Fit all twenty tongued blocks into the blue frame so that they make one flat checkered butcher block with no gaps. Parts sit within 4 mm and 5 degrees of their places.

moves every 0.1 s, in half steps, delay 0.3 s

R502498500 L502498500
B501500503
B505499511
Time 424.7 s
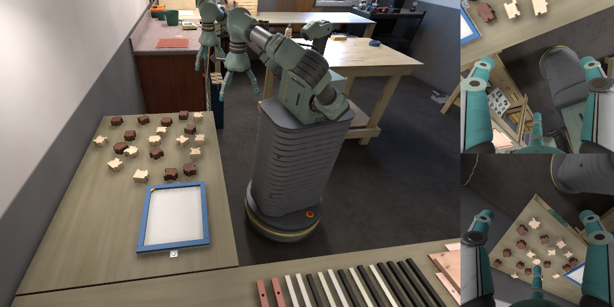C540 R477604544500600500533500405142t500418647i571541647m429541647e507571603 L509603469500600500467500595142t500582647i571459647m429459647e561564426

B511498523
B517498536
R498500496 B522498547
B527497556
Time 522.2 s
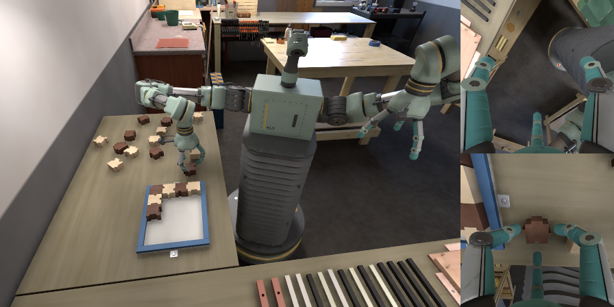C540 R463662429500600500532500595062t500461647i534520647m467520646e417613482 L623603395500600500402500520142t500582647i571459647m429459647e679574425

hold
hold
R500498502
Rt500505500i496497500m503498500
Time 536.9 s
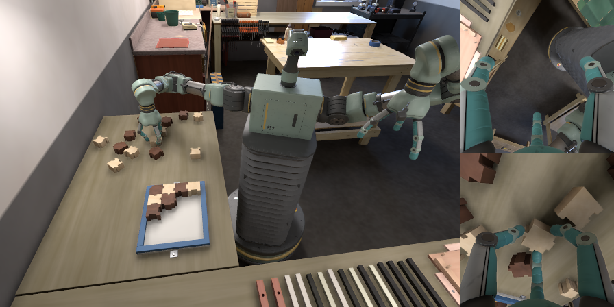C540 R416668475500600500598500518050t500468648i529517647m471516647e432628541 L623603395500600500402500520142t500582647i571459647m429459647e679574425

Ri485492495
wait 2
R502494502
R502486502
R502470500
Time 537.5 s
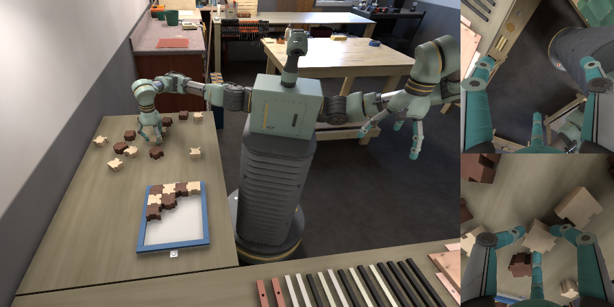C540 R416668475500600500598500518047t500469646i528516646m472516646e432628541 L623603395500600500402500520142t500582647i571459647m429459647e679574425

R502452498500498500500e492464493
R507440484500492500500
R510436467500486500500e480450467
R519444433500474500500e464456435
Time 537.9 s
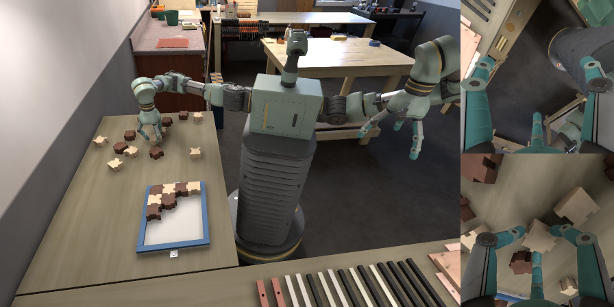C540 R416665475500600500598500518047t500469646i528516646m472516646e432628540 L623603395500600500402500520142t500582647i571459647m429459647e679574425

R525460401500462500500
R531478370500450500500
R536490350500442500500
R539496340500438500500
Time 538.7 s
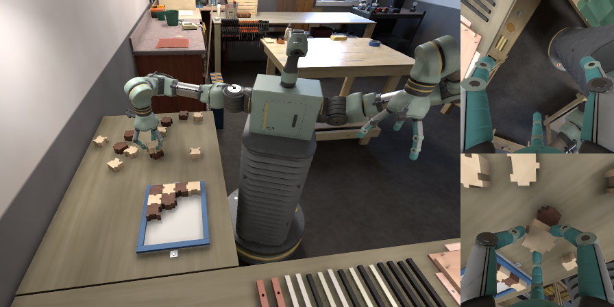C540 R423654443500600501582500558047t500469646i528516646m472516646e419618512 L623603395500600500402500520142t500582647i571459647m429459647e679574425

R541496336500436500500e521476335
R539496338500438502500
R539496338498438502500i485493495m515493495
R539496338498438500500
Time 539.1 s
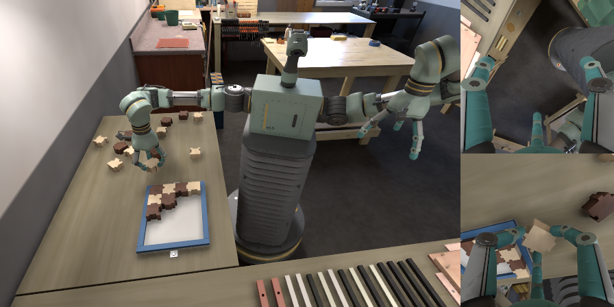C540 R430654414500600501554499584047t500469646i528516646m472516646e417620482 L623603395500600500402500520142t500582647i571459647m429459647e679574425

R537498340498438500500
R536500350498440500500
R531504366498446500500
R525510397498460500500
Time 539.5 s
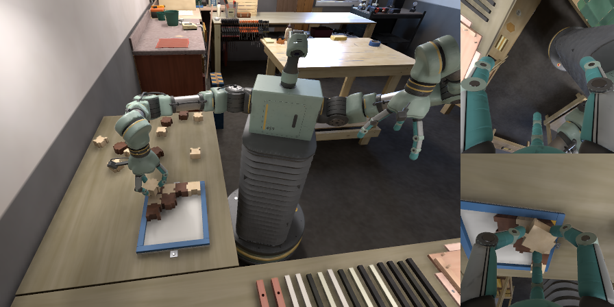C540 R436654390500600501525499597047t500469646i528516646m472516646e424615455 L623603395500600500402500520142t500582647i571459647m429459647e679574425

R517514431498472500500
R508516464
R501512486
R500506498498498500500
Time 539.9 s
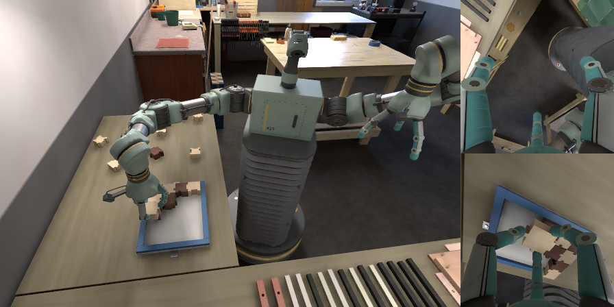C540 R442655364500600502490498600047t500470646i528516646m472516646e437611434 L623603395500600500402500520142t500582647i571459647m429459647e679574425

hold
R500498502
hold
hold
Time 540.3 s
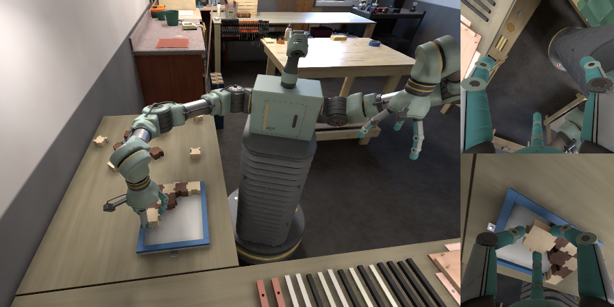C540 R442657361500600501486499599047t500470646i528516646m472516646e440612429 L623603395500600500402500520142t500582647i571459647m429459647e679574425

hold
hold
hold
R500498504
R500498506
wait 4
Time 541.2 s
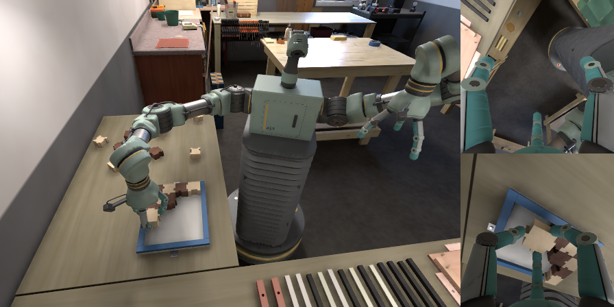C540 R442658361500600501486499599047t500470646i528516646m472516646e440612430 L623603395500600500402500520142t500582647i571459647m429459647e679574425

R500498500i485494495m515494495
R500500500500498500500
hold
R502500500
hold
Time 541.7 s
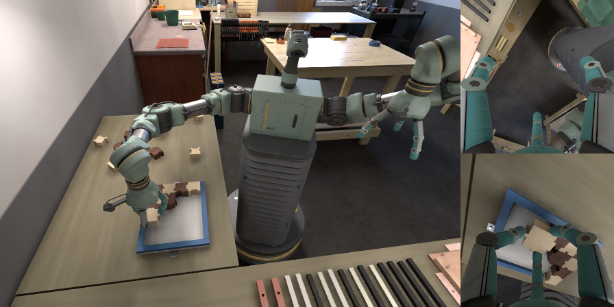C540 R442658361500600501486499599047t500470646i528517646m472516646e440612430 L623603395500600500402500520142t500582647i571459647m429459647e679574425

hold
R500498504
hold
hold
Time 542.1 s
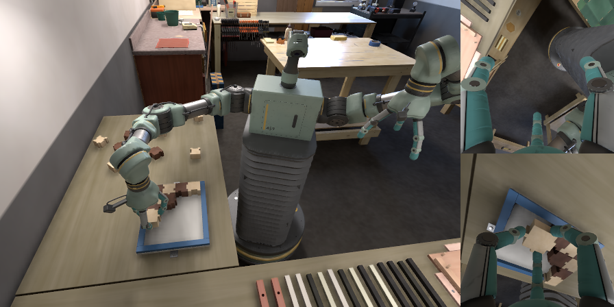C540 R442658360500600501485499599047t500470646i528517646m472516646e440612429 L623603395500600500402500520142t500582647i571459647m429459647e679574425

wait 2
R500500502
R500502502
R500506502
R502506502
hold
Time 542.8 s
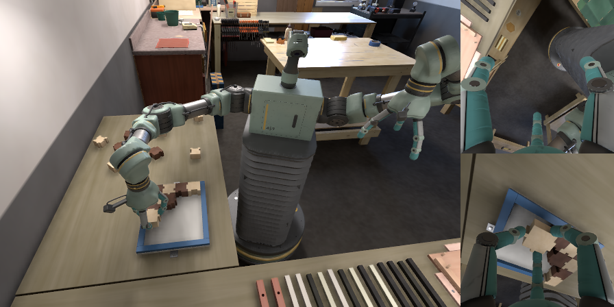C540 R442658360500600501485499599047t500470646i528517646m472516646e440612430 L623603395500600500402500520142t500582647i571459647m429459647e679574425

R502502502
hold
hold
hold
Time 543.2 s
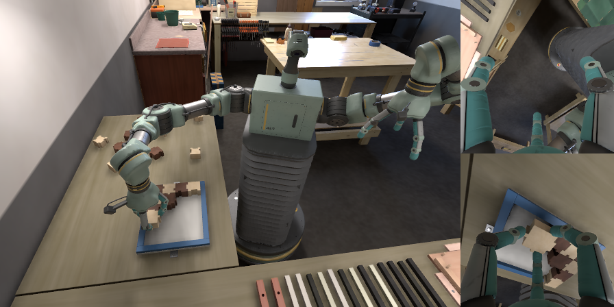C540 R442660360500600501485499599047t500470646i528517646m472516646e440613430 L623603395500600500402500520142t500582647i571459647m429459647e679574425

R500500504
R500504504
R500512504
R500518504
R500524504
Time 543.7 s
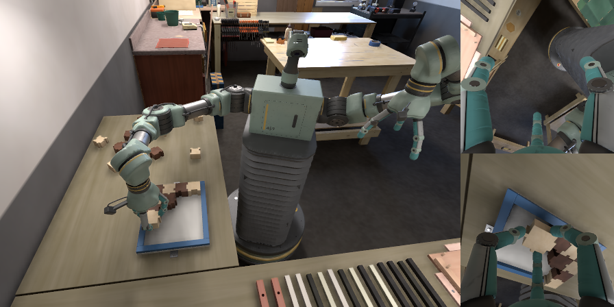C540 R442660360500600501485499599047t500470646i528517646m472516646e440613430 L623603395500600500402500520142t500582647i571459647m429459647e679574425

R500526504
R500526504
R500524504
R500520504
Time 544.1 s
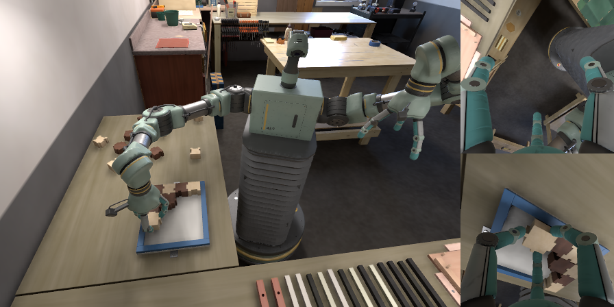C540 R442663361500600501485499599047t500470646i528517646m472516646e440615430 L623603395500600500402500520142t500582647i571459647m429459647e679574425

R500514502
R500514502
hold
hold
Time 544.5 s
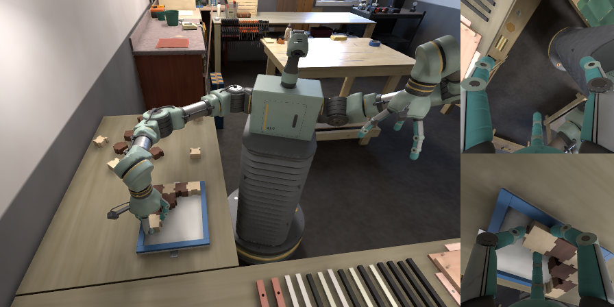C540 R442666361500600500485500599047t500470646i528517646m472516646e439617430 L623603395500600500402500520142t500582647i571459647m429459647e679574425

R500506502t500504499i492497498m508497498
R500498502t500499500i500500501m500499500
Rt500498500i501500500m499500500
R500496502t500497500i502501500m498501500
R500490504t500496500i503502500m497502500
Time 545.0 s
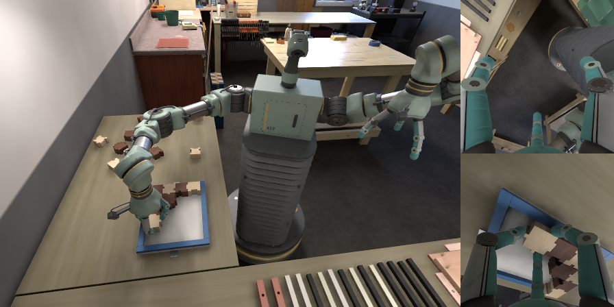C540 R442666361500600501485499599048t500470646i529517646m472517646e439618430 L623603395500600500402500520142t500582647i571459647m429459647e679574425

R500480504t500491500i507504500m493504500
R500476504i506503500
R500478502t500494500i503502500m496502500
R502484502i501500500
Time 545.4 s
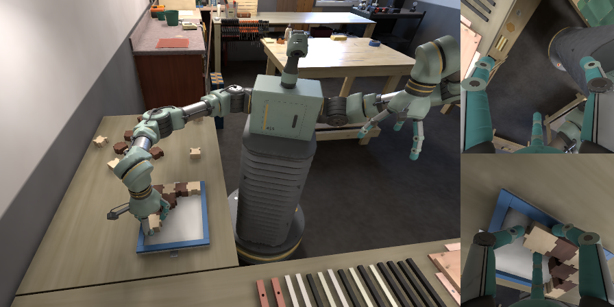C540 R442666361500600501485499599055t500466646i531519646m469518646e439617430 L623603395500600500402500520142t500582647i571459647m429459647e679574425

hold
hold
hold
R500492502
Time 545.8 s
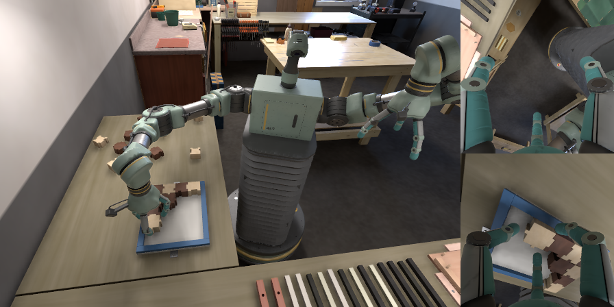C540 R442663361500600501485499599067t500459646i536521646m464521646e439615430 L623603395500600500402500520142t500582647i571459647m429459647e679574425

R500486504e504500496
R497474510500498502500e502494496
R493468522500494502500
R477470551500486500500
R458476581500478500500
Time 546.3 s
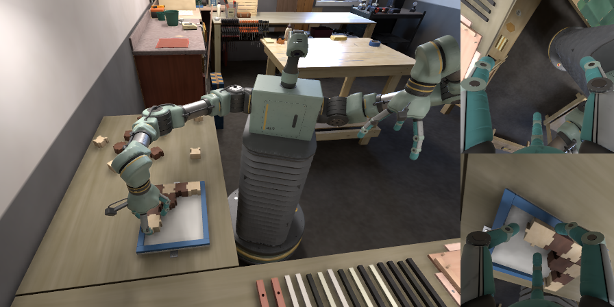C540 R442661361500600501485499599067t500459646i536521646m464521646e439615430 L623603395500600500402500520142t500582647i571459647m429459647e679574425

R440486616500468500500
R431492638500462500500
R426498651500458498500
R425498653500456498500
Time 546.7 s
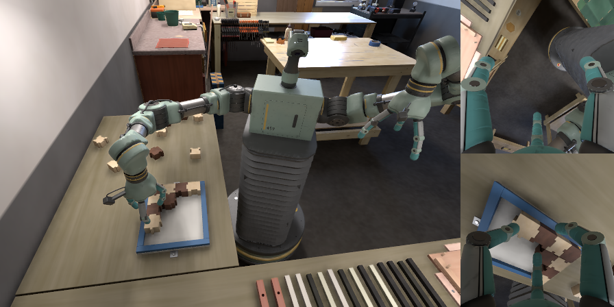C540 R437657369499600501476499597067t500459646i536521646m464521646e435613436 L623603395500600500402500520142t500582647i571459647m429459647e679574425

R425498653500456498500
R427498653500456500500
R427498653502456500500
R425498653502456500500
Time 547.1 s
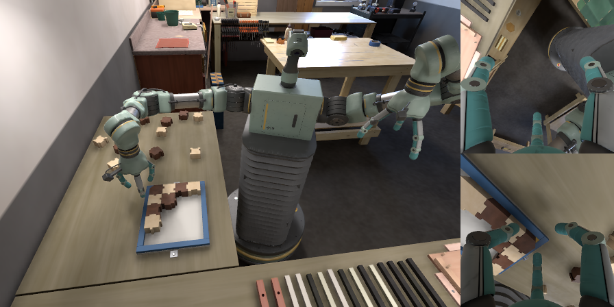C540 R424657394499600500453500588067t500459646i536521646m464521646e422613460 L623603395500600500402500520142t500582647i571459647m429459647e679574425

R426498651502456500500
R426498651500456500500
R428504647500456500500
R432510642500458500500
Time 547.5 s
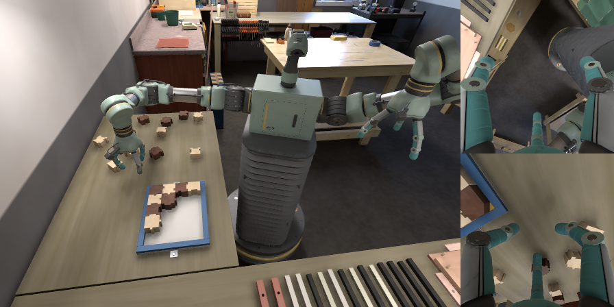C540 R411657420499600500432500573067t500459646i536521646m464521646e417616485 L623603395500600500402500520142t500582647i571459647m429459647e679574425

R444518616502466500500
R458522587502474500500
R477520551502484500500
R490514523
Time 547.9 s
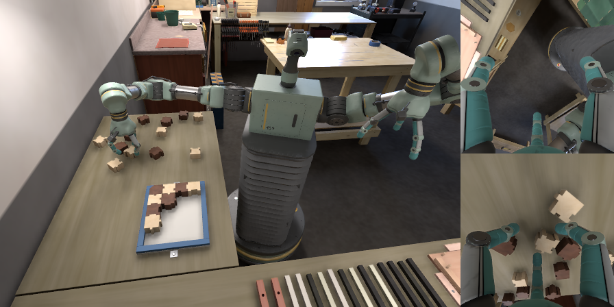C540 R399658445500600499416500554067t500459646i536521646m464521646e418622507 L623603395500600500402500520142t500582647i571459647m429459647e679574425

hold
R502500502
hold
hold
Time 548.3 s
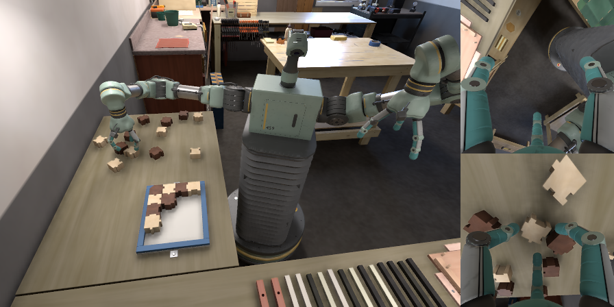C540 R394662454500600500411500546067t500459646i536521646m464521646e420624515 L623603395500600500402500520142t500582647i571459647m429459647e679574425

hold
hold
R502496500
hold
R504496500
R504496500
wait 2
R502500500
R502508502
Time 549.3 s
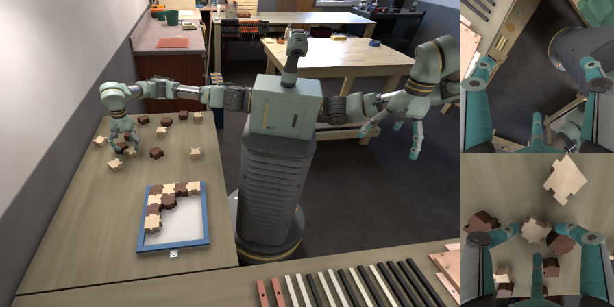C540 R395662454500600500411500546067t500459646i536521646m464521646e420624516 L623603395500600500402500520142t500582647i571459647m429459647e679574425

R502520502
R502528502
R502526502
R502518502
R502508502
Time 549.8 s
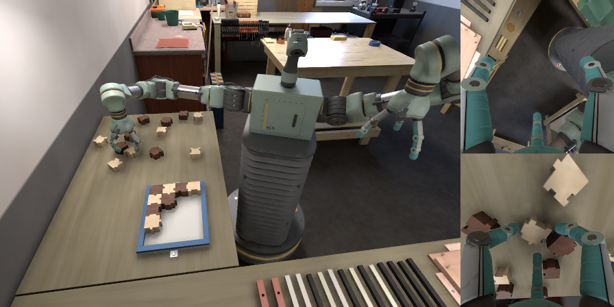C540 R395664454500600500411500546067t500459646i536521646m464521646e420625516 L623603395500600500402500520142t500582647i571459647m429459647e679574425

hold
hold
Rt500504500i497498500m503498500
Rt500511500i490494500m510494500
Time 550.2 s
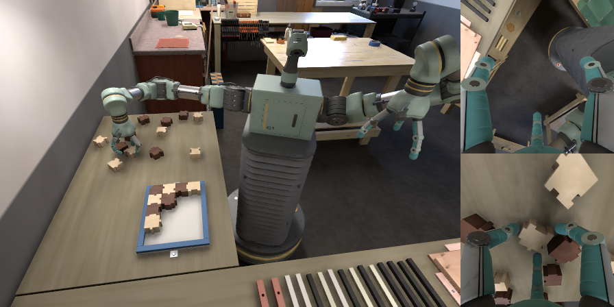C540 R395668454500600500411500546067t500459646i536521646m464521646e421626517 L623603395500600500402500520142t500582647i571459647m429459647e679574425

Rt500511500
Rt500511500i490494500m510494500
Rt500501500i499500500m501500500
Rt500503499i494497498m506496498
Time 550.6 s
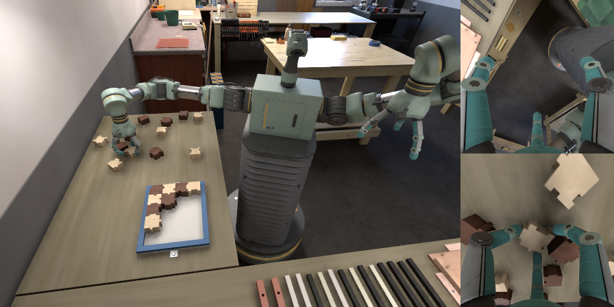C540 R395668454500600500411500546054t500465646i531518646m470518646e421626517 L623603395500600500402500520142t500582647i571459647m429459647e679574425

Rt500508496i488493495m511493495
Rt500511496i485492494m514492494
Ri486492495m514493495
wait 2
R502492500
R502486500
R502470500
R504452500
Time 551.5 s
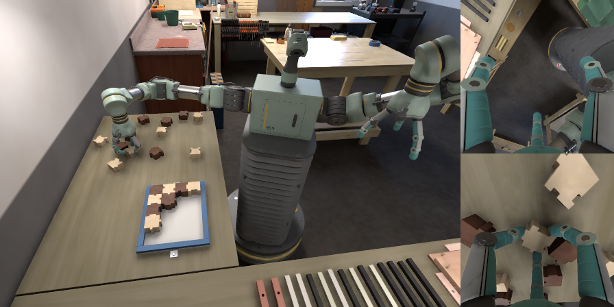C540 R395668454500600500411500546048t500469646i528516646m472516646e421626517 L623603395500600500402500520142t500582647i571459647m429459647e679574425

R511438493500508500500
R519434479500520500500
R533444458500540500500
R546458437500558500500
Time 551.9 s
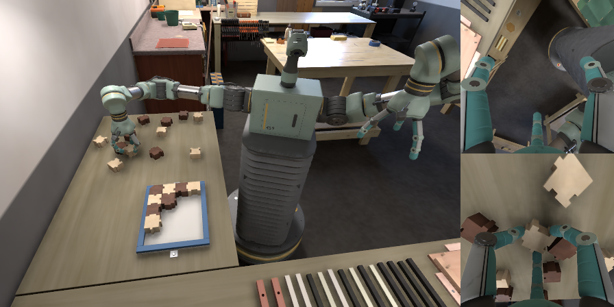C540 R395664453500600500411500546048t500469646i528516646m472516646e420625516 L623603395500600500402500520142t500582647i571459647m429459647e679574425

R560476418500576500500
R568488408500586500500
R571494403500592500500
R573496401500594500500
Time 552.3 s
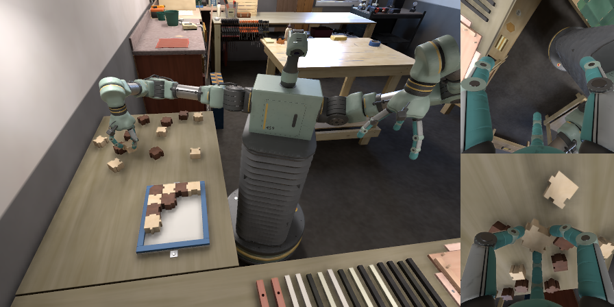C540 R399655447500600500422500562048t500469646i528516646m472516646e419622510 L623603395500600500402500520142t500582647i571459647m429459647e679574425

R573496401500596500500
R575496401500596500500
R575496401500596500500
R575498401500596500500
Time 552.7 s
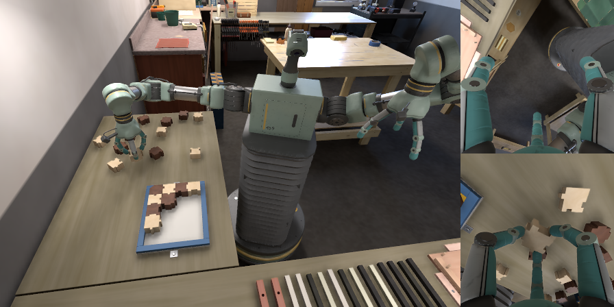C540 R409654433500600500456500590048t500469646i528516646m472516646e417618497 L623603395500600500402500520142t500582647i571459647m429459647e679574425

R573498401500596500500
R573498401498596500500i486494495
R573496401498594500500e525500393
R573496401500594500500e534490390
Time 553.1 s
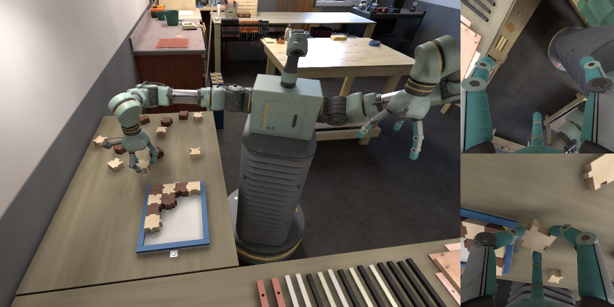C540 R423654414500600501518499598048t500469646i528516646m472516646e417617480 L623603395500600500402500520142t500582647i571459647m429459647e679574425

R573496401500594500500e540484390
R571498403500594500500e545484393
R566498408500590500500e547494401
R560502418500580500500e546500413
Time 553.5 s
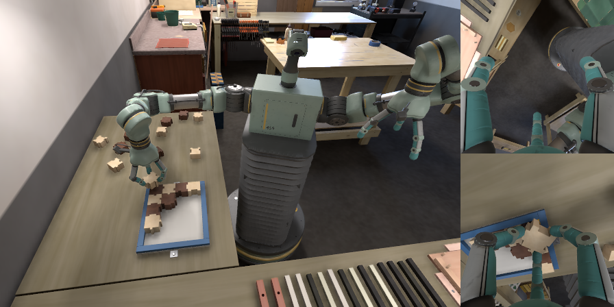C540 R435654396500600500567499574048t500469646i528516646m472516646e421616462 L623603395500600500402500520142t500582647i571459647m429459647e679574425

R546508437500562500500
R533516458498544500500
R517516479498524500500
R509510491498512500500
